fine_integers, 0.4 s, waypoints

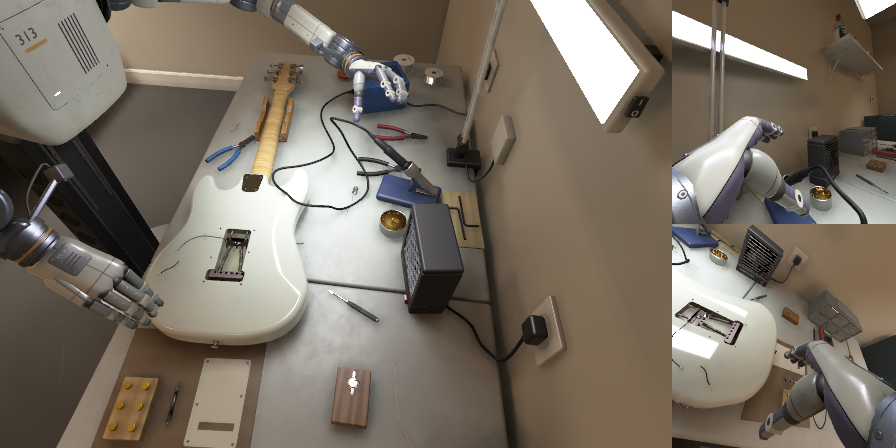R 388 -316 157, 0 0 -100, 100 0 0, 96, tips 15 -12 123, 21 106 124, 4 106 125, -13 107 122, -28 104 102. L 664 240 196, 35 -80 -49, -73 10 -68, 96, tips 15 12 123, 21 -104 125, 4 -107 125, -12 -106 122, -28 -105 102. Base. Camera 806 -482 716, -19 58 -79, 95 31 0
38800,-31599,15690,-22187,-22224,17,9600,1492,-1203,12306,2112,10564,12424,394,10632,12533,-1255,10668,12163,-2815,10435,10223,66412,24048,19645,13472,-22238,15076,9600,1532,1238,12297,2095,-10449,12463,391,-10658,12529,-1244,-10639,12178,-2840,-10454,10213,0,0,0

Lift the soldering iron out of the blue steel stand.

38778,-31595,15681,-22186,-22222,10,9600,1492,-1200,12307,2112,10562,12425,393,10631,12533,-1256,10666,12164,-2815,10434,10224,67341,21806,23322,10614,-22229,17341,9600,1524,1181,12312,2131,-10521,12408,400,-10644,12483,-1241,-10658,12173,-2825,-10435,10237,5,-6,-2
